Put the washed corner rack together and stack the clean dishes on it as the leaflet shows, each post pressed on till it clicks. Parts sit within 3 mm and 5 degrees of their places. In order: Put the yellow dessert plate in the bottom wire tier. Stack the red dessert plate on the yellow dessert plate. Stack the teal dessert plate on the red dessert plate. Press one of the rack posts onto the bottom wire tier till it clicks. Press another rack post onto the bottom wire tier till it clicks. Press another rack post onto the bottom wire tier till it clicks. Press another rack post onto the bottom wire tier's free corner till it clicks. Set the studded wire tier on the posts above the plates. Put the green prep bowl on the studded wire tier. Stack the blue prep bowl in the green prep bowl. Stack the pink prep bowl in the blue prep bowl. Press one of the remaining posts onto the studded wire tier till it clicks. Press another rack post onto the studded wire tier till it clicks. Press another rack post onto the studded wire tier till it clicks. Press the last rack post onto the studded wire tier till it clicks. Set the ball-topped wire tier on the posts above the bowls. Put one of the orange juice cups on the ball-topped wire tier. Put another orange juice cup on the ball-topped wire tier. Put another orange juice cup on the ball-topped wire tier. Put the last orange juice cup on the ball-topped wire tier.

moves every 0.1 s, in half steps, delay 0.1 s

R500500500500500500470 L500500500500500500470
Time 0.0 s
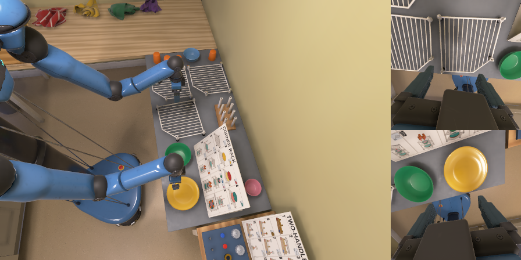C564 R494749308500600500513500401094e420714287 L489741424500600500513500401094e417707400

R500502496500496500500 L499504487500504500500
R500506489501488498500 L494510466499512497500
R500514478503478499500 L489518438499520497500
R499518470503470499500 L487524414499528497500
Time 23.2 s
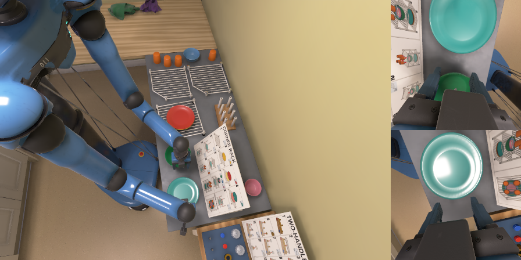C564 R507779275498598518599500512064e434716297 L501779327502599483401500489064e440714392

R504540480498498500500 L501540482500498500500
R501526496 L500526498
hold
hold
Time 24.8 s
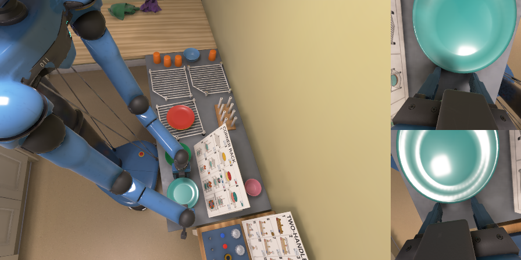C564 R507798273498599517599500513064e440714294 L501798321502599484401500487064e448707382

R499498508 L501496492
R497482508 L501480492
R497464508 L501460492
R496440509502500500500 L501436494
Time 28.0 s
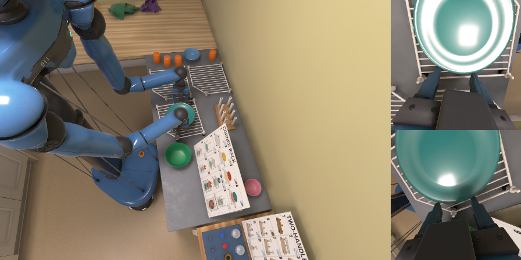C564 R497782389499599516600500503064e435714330 L495781437501599483400500495064e420721418

L499498492498502500500
hold
R500498510 L499502494
R502510511 L499512494
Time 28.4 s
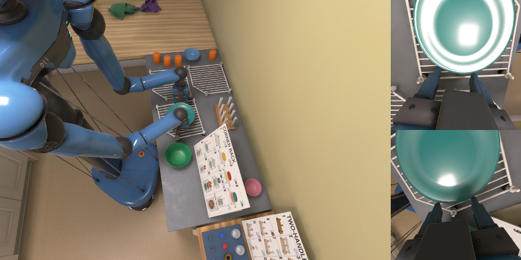C564 R497782389499599516600500503064e435714330 L495781437501599484400500495064e420721418

R502520511 L499522494
R502518511 L499522494
R501512508 L499518494
R501504504 L498510500
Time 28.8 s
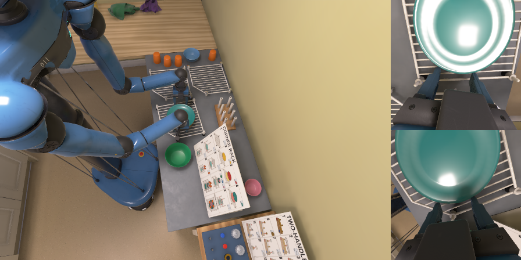C564 R497786389499599516600500503064e436714331 L496786437501599484400500495064e420721419

R500500498 L497502504
R500500490 L498498510
R501498486 L500498512
R502498490 L499500508
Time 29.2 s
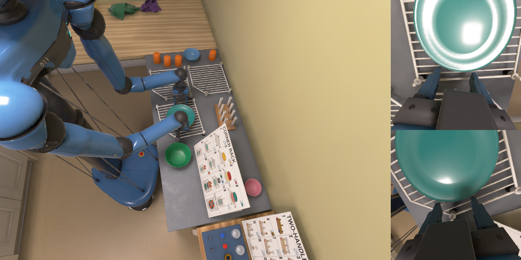C564 R497787388499599517600500504064e436714330 L495786439501598483400500496064e421721419

R501500496
hold
hold
R498480498 L500478500
R499462494500502500500 L504460501
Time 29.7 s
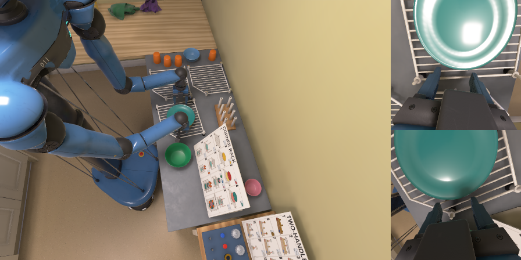C564 R497786387499598517600500504064e435714329 L495787439501598483400500496064e421721419

R499462484502506500500 L511460496500494498500
R498470469502512500500 L520468491498486498500
R496478444504522503500 L530476489496478497500
R494484422506530503500 L539480487495472495470
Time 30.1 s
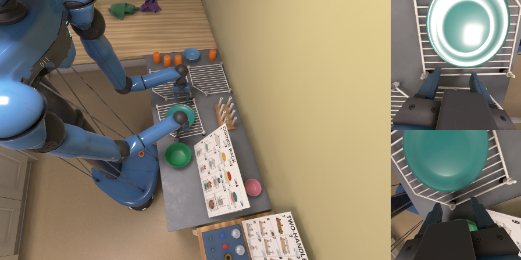C564 R497779383500598518600500499064e432716326 L498779439503598482400501491064e422721419

R492486409506532503500 L546482484495468493500
R493488405506532503500 L550480483495466493500
R492490401506532503500 L559480480495466493500
R491492403506530503500 L563482477495466493500
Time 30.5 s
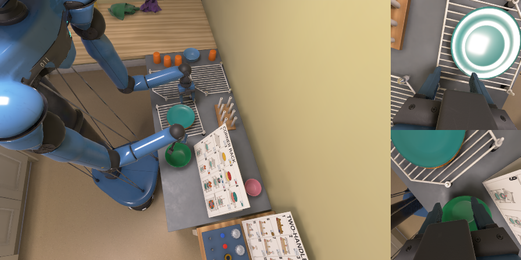C564 R496775364503597522597503476064e422720316 L508774435512597481406505467064e425720420

R493496415505530505500 L554486481495466493500
R495498426505532505500 L543492487495466493500
R495500426504534503500 L541492489495466493500
R494504420504534503500 L543492486495466493500
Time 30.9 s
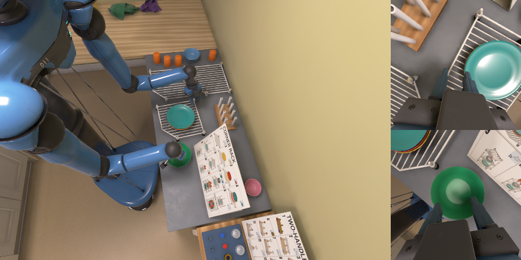C564 R494774344506596526588508453064e413721310 L520771431522596481418507443034e430719421

R494504411506534503500 L548492484495466493500
R495504408506534503500 L550492483495466493500
R495506406506536503500 L552492483495466493500
R495504406506536503500 L552492485495466493500
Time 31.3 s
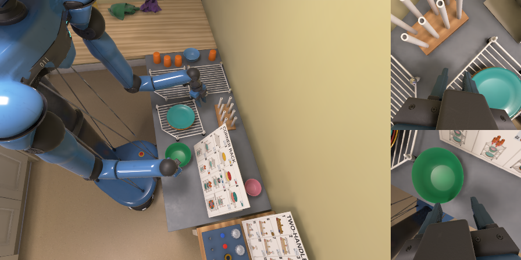C564 R493775325511595528572512432064e407721308 L530770428531594485437508423034e434718420

R493504405506534503500 L552492485495466493500
R493506405506534503500 L550492485495466493500
R493506405503536505500 L552490485495464493500
R495504406503534505500 L550492485495464493500
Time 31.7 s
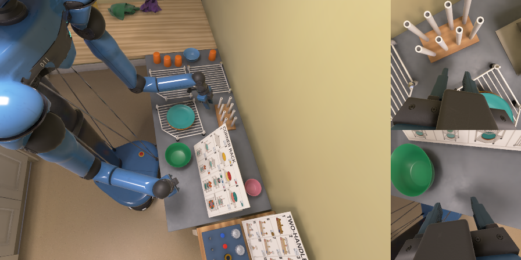C564 R491776304517594530551518416064e405721309 L542768424539592491460508409034e440717419

R495504404506534503500 L550492485495466493500
R495504404506536503500 L550492485495466493500
R495504404505536505500 L550492485495466493500
R495506404505534505500 L550490485495466493500
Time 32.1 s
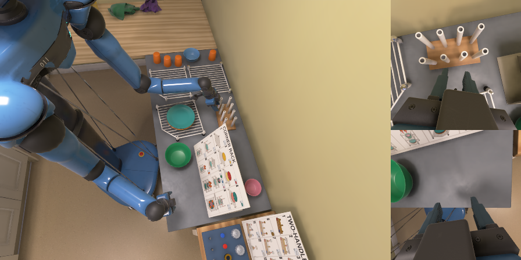C564 R490777283523593529526523406064e409721307 L553767421545589499487506401034e447714418

R495504406506534503500 L549490487495466493500
R494504409504532503500 L545492486495468493500
R495504426502526502500 L537494488495474495500
R497502449502518502500 L526496492496482497500
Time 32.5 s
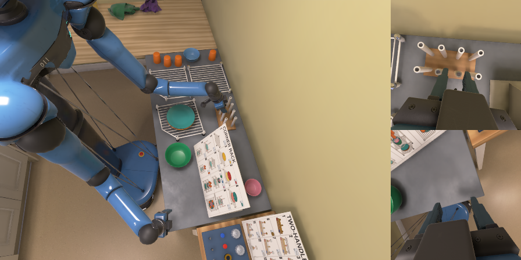C564 R489778262527592527500528404064e415720301 L565765418548587508513502401034e456710415

R498500475502510502500 L513496496
R499498494 L502498498500498498500
L498500502
hold
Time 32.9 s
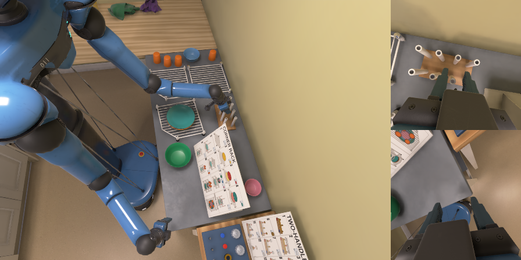C564 R488778255529592526491530405064e417720298 L568764416549586511521500402034e460708414

hold
hold
L500516500500500502500
L500536502
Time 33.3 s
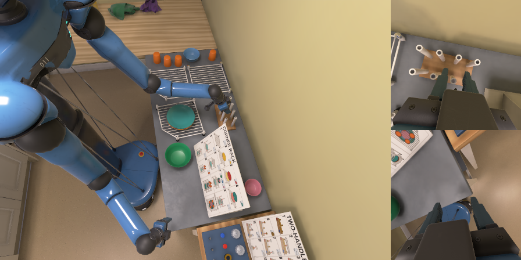C564 R488778255529592526491529405064e417720298 L568764417549586511521500402034e459708414

L501550504
L500558502
L500554500
L500546500
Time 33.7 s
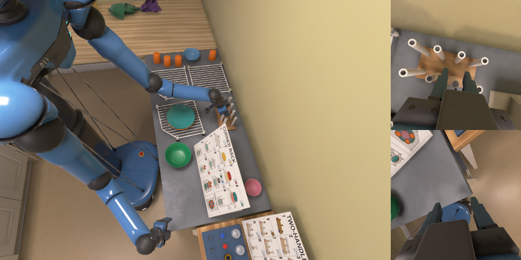C564 R488778255529592526491529405064e417720298 L568775417548587511521500402034e462707414

L498536500
L498524500
L500510500
L500502500
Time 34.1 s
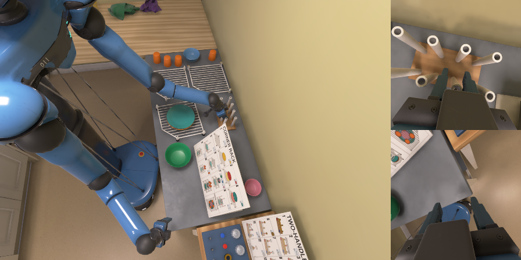C564 R488778255529592526491529405064e417720298 L568784417548587511521500402034e464705414

hold
L498500500500500500466
hold
hold
hold
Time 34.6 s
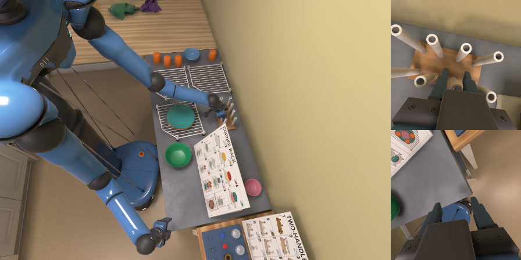C564 R488778255529592526491529405064e417720298 L568784417549587511521500402034e465705414

hold
hold
L500496500
L500478500
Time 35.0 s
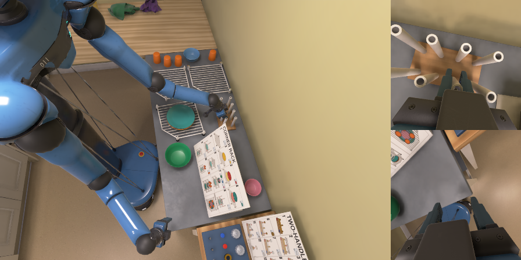C564 R488778255529592526491529405064e417720298 L568784417549587511521500402019e465705414

L500460500
L500448500
L494444497
L479454482
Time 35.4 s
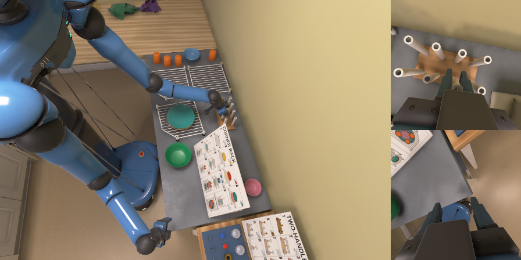C564 R488778255529592526491529405064e417720298 L568775417549587511521500402019e462707414

L460468464
L442472449
L430472438
L423480433
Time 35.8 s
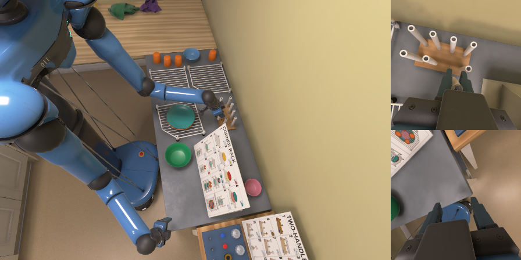C564 R488778255528592526491529405064e417720298 L558767408549587511521500402019e452712412

L423490433
L430498438
L442504449500500500500
L463516469
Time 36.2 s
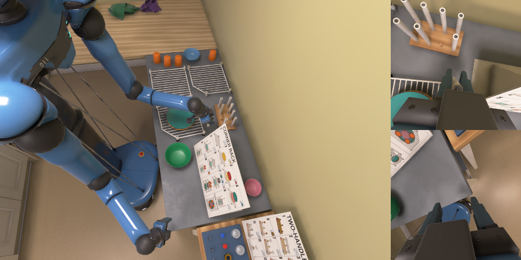C564 R488778255529592526491529405064e417720298 L541765394549587511521500402019e437718409

L484524485
L495518495
hold
hold
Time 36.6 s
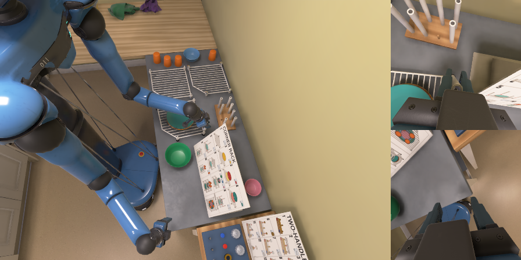C564 R488778255529592526491529405064e417720298 L538768391549587511521500402019e433719409

hold
L502514500
L502530502
L502532502
L500528500
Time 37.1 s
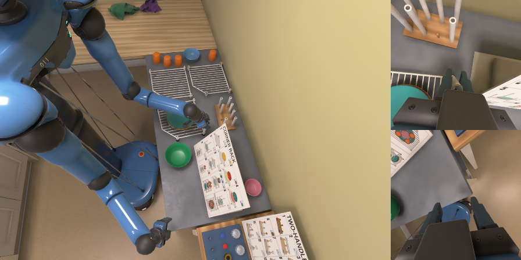C564 R488778255529592526491529405064e417720298 L538772391549587511521500402019e434718409

L500524500
L500524500
L500522500
L500522500
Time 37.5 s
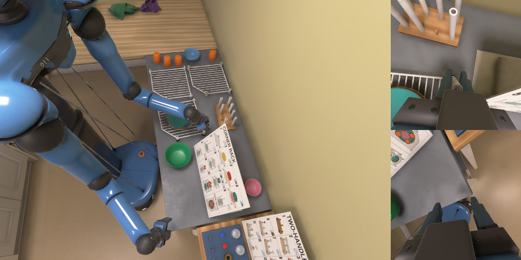C564 R488778255529592526491529405064e417720298 L538778391549587511521500402019e434718409

L498526500
L496536501
L496546501
L498548502
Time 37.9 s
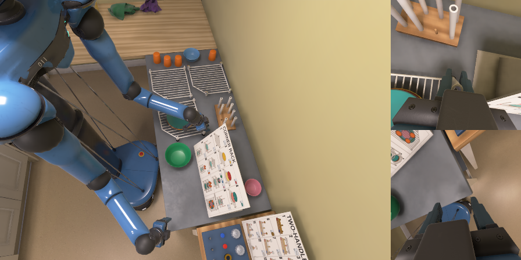C564 R488778255529592526491529405064e417720298 L539780391550586511522500402020e435718409

L498546500
L496542499
L496534499
hold
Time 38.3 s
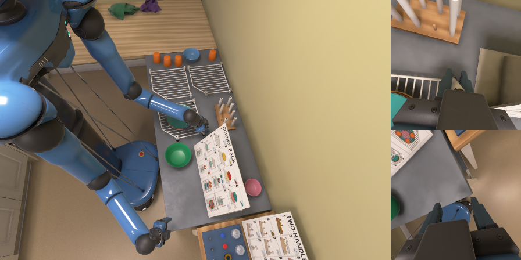C564 R488778255529592526491529405064e417720298 L539785391550586511522500402020e435718409

hold
hold
L496518499
L496510499
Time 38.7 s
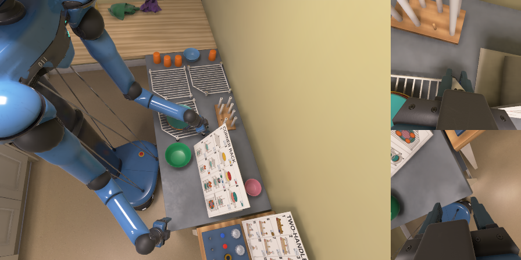C564 R488778255529592526491529405064e417720298 L539786391550586511521500402019e436718409

L496502499
L496496499
L498494500
hold
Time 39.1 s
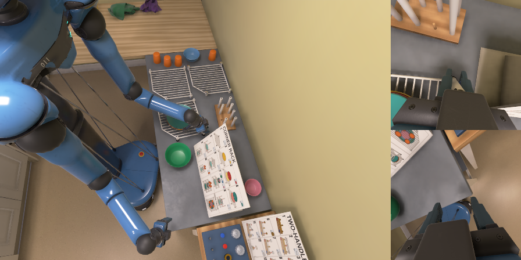C564 R488778255528592526491529405064e417720298 L539786391549587511521500402019e435718409

hold
L498494498500500500513
hold
hold
